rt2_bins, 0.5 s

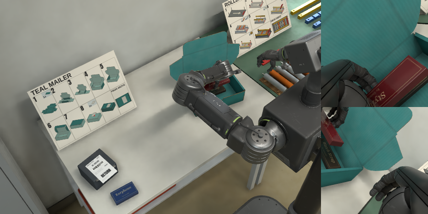R 441 -302 147, 17 4 -99, 96 23 17, 36, tips 13 15 104, 17 63 106, 3 64 105, -11 64 102, -23 65 92. L 539 -69 119, -1 1 -100, -96 27 1, 31, tips 12 -18 104, 18 -61 105, 3 -61 105, -11 -61 102, -23 -59 92. Base. Camera -296 824 1391, 53 -37 -76, -62 -78 -5

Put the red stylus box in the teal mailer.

0 128 128 128 128 128 128 141 128 128 128 128 128 128 128 128 128 128 128 128 128 128 128 128 128 128 128 128 128 204 128 128 128 128 128 128 128 128 128 128 128 128 128 128 128 128 128 128
